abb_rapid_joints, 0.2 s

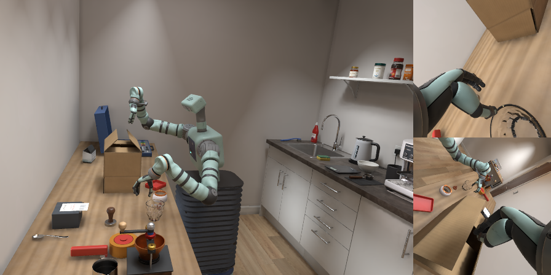R joints 96 41 -21 87 139 -130 25, 508 -85 387, 20 -1 -98, 7 100 0, 0, tips 8 38 101, 18 39 105, 2 43 106. L joints 18 56 26 110 109 -114 24, 457 424 124, 0 0 -100, -90 44 0, 48, tips 13 -9 104, 18 -70 105, 3 -69 105. Torso joints 197. Base. Camera 589 1805 733, -29 -93 -21, -96 27 9
T_ROB_R: MoveAbsJ [96.1,41.3,-20.6,86.7,139.4,-130.1,25.0], vmax, fine, tool0;
T_ROB_R: g_MoveTo 0.0;
T_ROB_R: Set_thumb [8.4,37.8,101.1];
T_ROB_R: Set_index [18.3,39.4,104.6];
T_ROB_R: Set_middle [2.2,43.1,106.3];
T_ROB_L: MoveAbsJ [17.7,55.9,26.4,110.3,109.5,-113.7,24.3], vmax, fine, tool0;
T_ROB_L: g_MoveTo 47.6;
T_ROB_L: Set_thumb [12.8,-9.4,104.4];
T_ROB_L: Set_index [17.7,-69.7,105.4];
T_ROB_L: Set_middle [3.2,-69.5,105.0];
Set_torso [196.5];
Set_base [0.0,0.0,0.0];

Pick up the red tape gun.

T_ROB_R: MoveAbsJ [96.2,41.1,-20.7,86.5,139.3,-130.0,24.9], vmax, fine, tool0;
T_ROB_R: Set_thumb [7.0,36.7,101.5];
T_ROB_R: Set_index [17.8,38.9,103.8];
T_ROB_R: Set_middle [2.7,40.6,104.7];
T_ROB_L: MoveAbsJ [17.8,55.8,26.4,110.0,109.4,-113.7,24.1], vmax, fine, tool0;
T_ROB_L: g_MoveTo 47.8;
T_ROB_L: Set_thumb [12.7,-8.5,104.8];
T_ROB_L: Set_index [17.9,-70.0,105.4];
T_ROB_L: Set_middle [3.0,-69.3,105.4];
Set_base [-12.6,32.0,-3.0];
